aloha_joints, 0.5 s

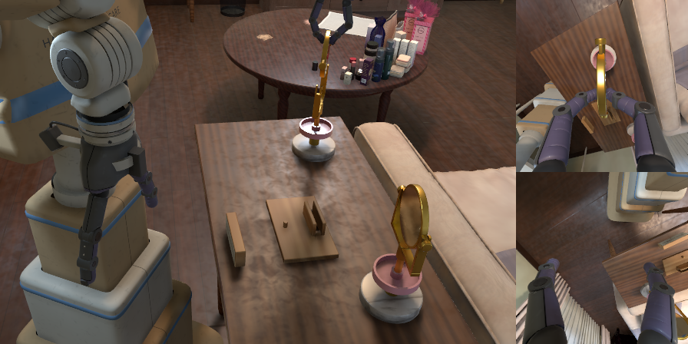R joints 135 45 -121 130 -72 25 80, 305 -298 337, 0 0 -100, 0 100 0, 126, tips 0 -74 146, 0 74 147. L joints 132 52 -138 85 -81 27 -58, 384 479 328, -2 -1 -100, 99 14 -3, 6, tips 0 11 145, 0 -11 146. Torso joints 600. Base. Camera 610 -703 791, -25 77 -59, 94 34 5
[2.310, 0.902, -2.408, 1.482, -1.408, 0.464, -1.004, 0.04, 0.000, 0.011, 0.145, 0.000, -0.011, 0.146, 2.360, 0.790, -2.120, 2.267, -1.264, 0.431, 1.393, 1.00, 0.000, -0.074, 0.146, 0.000, 0.074, 0.147, 0.600, 0.000, 0.000, 0.000]

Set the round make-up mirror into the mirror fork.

[2.220, 0.957, -2.421, 1.489, -1.321, 0.387, -1.037, 0.00, 0.000, -0.009, 0.135, 0.000, 0.018, 0.129, 2.360, 0.790, -2.120, 2.267, -1.265, 0.431, 1.394, 1.00, 0.000, -0.074, 0.146, 0.000, 0.074, 0.147, 0.600, 0.000, 0.000, 0.000]
